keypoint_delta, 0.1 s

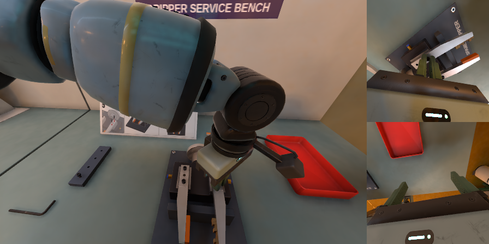R 458 186 116, 0 100 0, 100 0 0, 110. L 81 282 163, 0 100 0, -80 0 -60, 8. Base. Head 0 35. Camera 373, 0 57 82, 100 0 0

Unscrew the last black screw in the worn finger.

R500500500 L500499500516500499487500501 B500500500
